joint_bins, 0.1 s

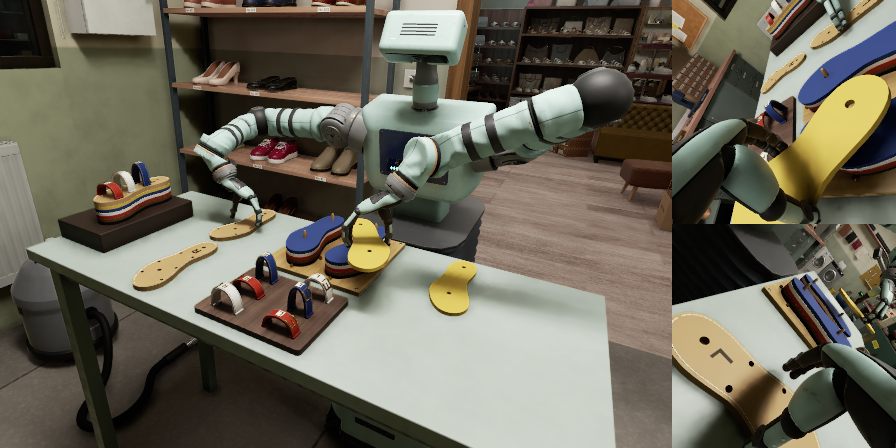R joints -12 85 17 113 146 -87 -55, 345 -383 29, 4 1 -100, -1 100 1, 80, tips 13 -7 104, 17 86 105, 3 86 105. L joints 123 59 -106 128 78 -41 63, 437 27 106, 5 2 -100, -55 84 -1, 65, tips 13 -1 105, 18 -77 105, 3 -81 105. Torso joints 171. Base. Camera 1148 336 473, -81 -44 -40, -49 87 3

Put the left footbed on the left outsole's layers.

128 128 128 128 128 128 128 254 128 128 128 128 128 128 128 128 128 128 126 128 128 137 135 107 160 128 128 128 128 128 128 128 128 128 128 128 128 128
